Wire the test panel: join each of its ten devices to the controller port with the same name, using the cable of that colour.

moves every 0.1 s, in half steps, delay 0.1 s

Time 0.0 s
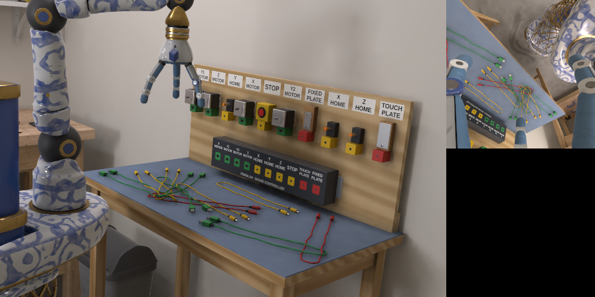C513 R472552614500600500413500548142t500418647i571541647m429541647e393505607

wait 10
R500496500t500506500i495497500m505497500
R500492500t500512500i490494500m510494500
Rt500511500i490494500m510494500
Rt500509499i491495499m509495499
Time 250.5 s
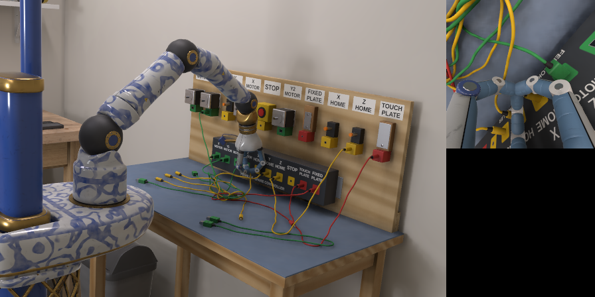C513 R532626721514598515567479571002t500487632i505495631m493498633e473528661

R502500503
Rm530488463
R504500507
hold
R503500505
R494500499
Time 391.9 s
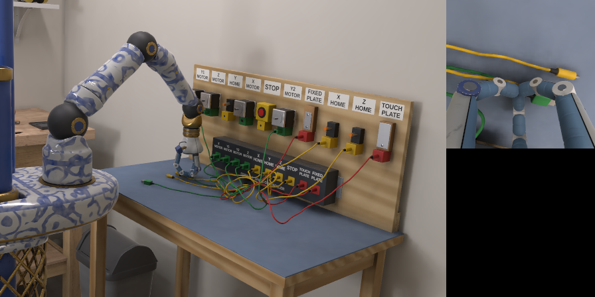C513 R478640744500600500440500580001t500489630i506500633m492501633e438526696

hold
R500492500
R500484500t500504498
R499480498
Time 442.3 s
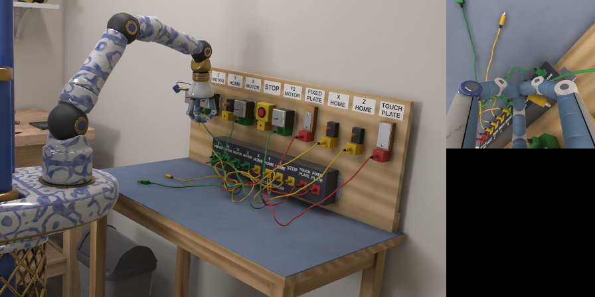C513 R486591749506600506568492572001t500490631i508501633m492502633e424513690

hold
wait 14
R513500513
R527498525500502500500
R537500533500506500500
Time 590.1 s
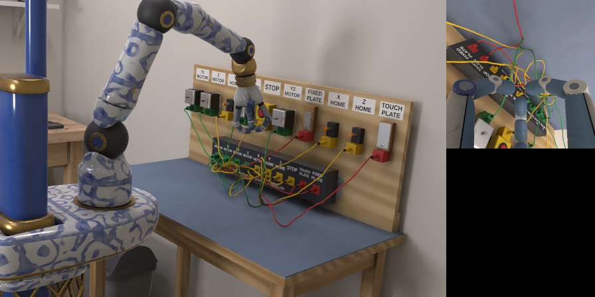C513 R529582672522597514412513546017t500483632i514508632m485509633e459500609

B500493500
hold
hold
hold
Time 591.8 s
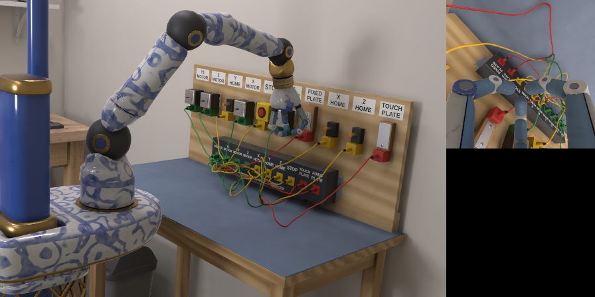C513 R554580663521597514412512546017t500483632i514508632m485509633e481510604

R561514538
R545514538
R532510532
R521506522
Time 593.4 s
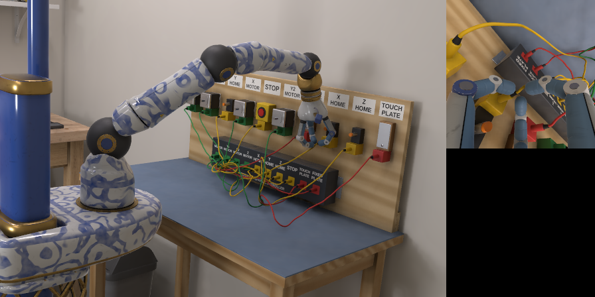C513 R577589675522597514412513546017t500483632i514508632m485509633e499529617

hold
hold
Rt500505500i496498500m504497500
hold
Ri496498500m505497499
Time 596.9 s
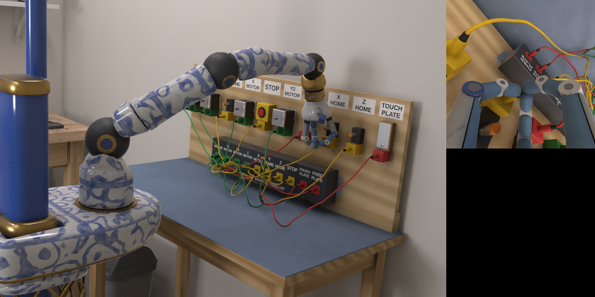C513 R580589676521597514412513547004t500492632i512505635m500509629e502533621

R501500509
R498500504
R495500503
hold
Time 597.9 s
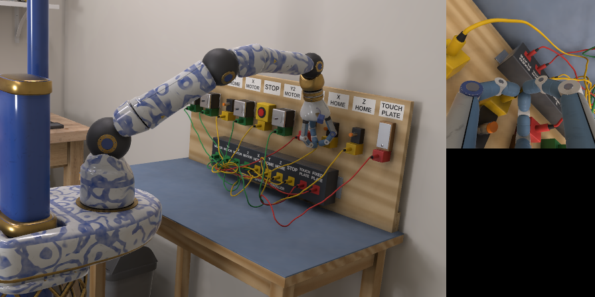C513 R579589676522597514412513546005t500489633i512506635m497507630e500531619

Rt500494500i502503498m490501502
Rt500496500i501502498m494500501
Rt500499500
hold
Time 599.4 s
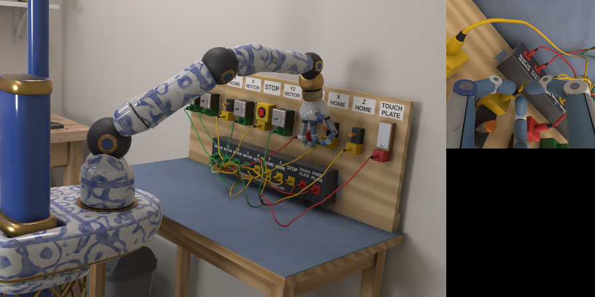C513 R578588676522597514412513546017t500483633i515509633m486508633e500530619

R458478462
R446480451e455446443
R437480443
R433484438
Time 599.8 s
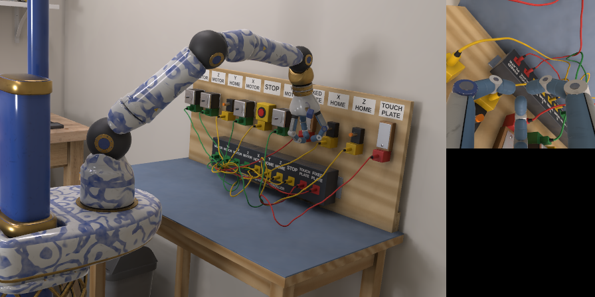C513 R568584667522596514412514546017t500483633i515509633m486508633e492520609

R434490439
R443494446
R453494454
R464494468
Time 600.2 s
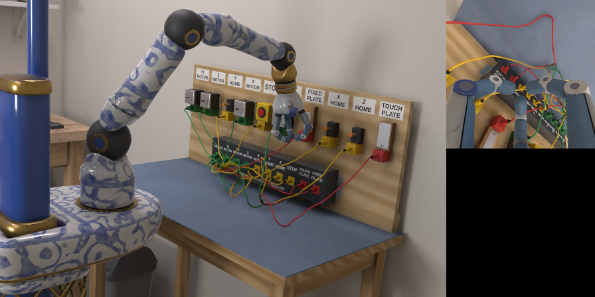C513 R555582655523596514412514546017t500483633i515509633m486508633e477508600

R475496478
R488498488
R497500495
hold
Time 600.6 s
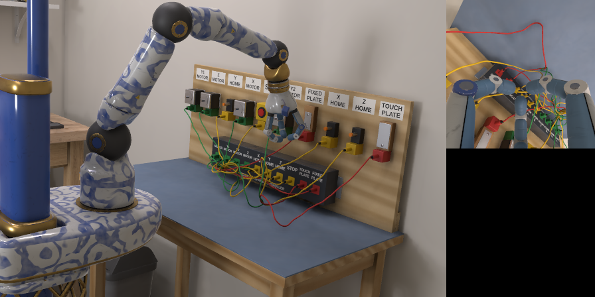C513 R550581651522597514412513546017t500483633i515509633m486508633e470505598

hold
hold
hold
hold
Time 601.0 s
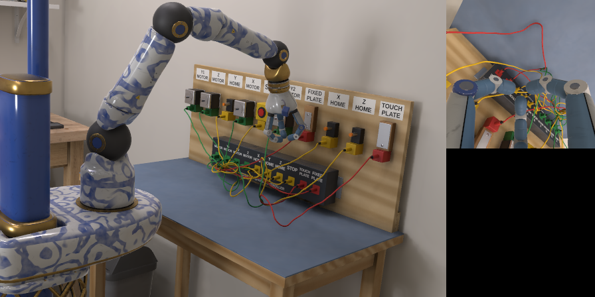C513 R550582650522597514412513546017t500483633i515509633m486508633e471505598

hold
hold
hold
hold
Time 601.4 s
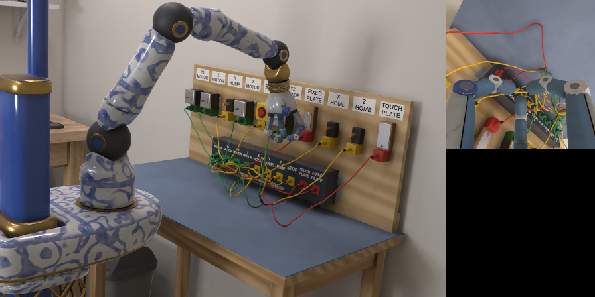C513 R550582650522597514412513546017t500483633i515509633m486508633e471505598

done
